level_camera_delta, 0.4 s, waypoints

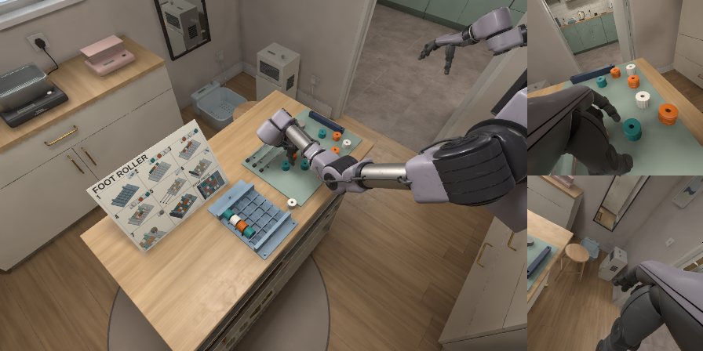R 658 637 986, 0 100 0, -50 0 86, 96, tips 15 -12 123, 26 105 124, 5 106 125, -16 106 122, -40 102 103. L 138 911 741, 25 94 -23, -56 -5 -82, 34, tips 15 -13 124, 23 -80 126, 5 -44 74, -11 -40 66, -27 -37 59. Base. Camera 1837, 0 81 58, 100 0 0

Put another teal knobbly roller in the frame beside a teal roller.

R500500500500500500500 L517500526497500497500t500500500i500500500m500500500r500500500l500500500 B500500500
